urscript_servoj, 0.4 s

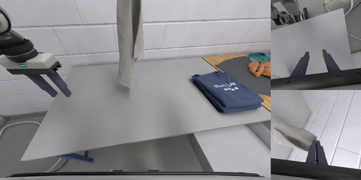R joints 117 23 -67 83 -95 74 -60, 567 16 1360, 67 52 -53, 41 33 85, 3. L joints 114 67 -98 113 104 -99 47, 395 316 1032, 0 0 -100, -1 100 0, 50. Torso joints 359. Base. Head 0 48. Camera 149 0 1326, 67 0 -74, 0 -100 0
servoj([2.0402, 0.4082, -1.1678, 1.4570, -1.6642, 1.2869, -1.0535]) # right
rq_move(249) # right
servoj([1.9948, 1.1673, -1.7182, 1.9774, 1.8211, -1.7300, 0.8231]) # left
rq_move(156) # left
set_torso([0.359])
set_base([0.000, 0.000, 0.0000])
set_head([-0.0012, 0.8388])

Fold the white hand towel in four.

servoj([1.9762, 0.2997, -1.1270, 1.3119, -1.5648, 1.2335, -1.2884]) # right
rq_move(255) # right
set_base([0.000, 0.000, -0.0004])
set_head([0.0009, 0.8382])
